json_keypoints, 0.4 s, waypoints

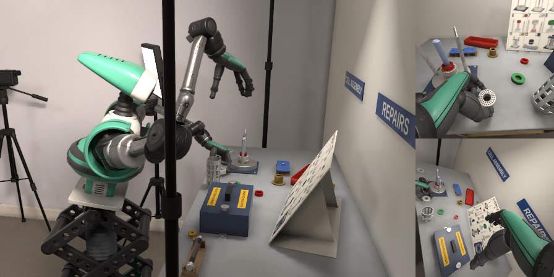R 435 -244 423, 0 -1 -100, 91 42 0, 96, tips 15 -12 123, 21 106 124, 4 106 125, -13 107 122, -28 104 102. L 470 151 25, 0 -57 -82, -100 -1 0, 25, tips 15 -19 124, 15 -74 125, 6 -44 68, -10 -40 61, -21 -40 54. Base. Camera 253 -1455 629, 9 96 -28, 100 -9 1
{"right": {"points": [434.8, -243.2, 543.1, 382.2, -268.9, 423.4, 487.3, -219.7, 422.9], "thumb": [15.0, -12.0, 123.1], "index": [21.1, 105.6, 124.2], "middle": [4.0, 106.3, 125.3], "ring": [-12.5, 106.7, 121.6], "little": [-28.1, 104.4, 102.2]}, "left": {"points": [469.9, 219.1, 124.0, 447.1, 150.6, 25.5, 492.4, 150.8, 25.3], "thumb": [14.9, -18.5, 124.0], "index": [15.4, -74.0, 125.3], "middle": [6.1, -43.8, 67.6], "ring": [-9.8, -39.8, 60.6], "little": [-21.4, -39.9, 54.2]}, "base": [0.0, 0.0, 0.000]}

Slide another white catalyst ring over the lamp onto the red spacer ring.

{"right": {"points": [434.6, -243.5, 543.2, 382.0, -269.1, 423.4, 487.1, -219.9, 423.0]}, "left": {"points": [460.7, 235.3, 167.1, 460.6, 165.1, 68.6, 490.3, 172.0, 68.4], "thumb": [15.0, -24.7, 123.3], "index": [16.1, -67.0, 124.2], "middle": [6.1, -43.8, 64.6], "ring": [-9.9, -39.9, 59.0], "little": [-21.4, -40.9, 52.2]}, "base": [-0.1, 0.0, 0.000]}
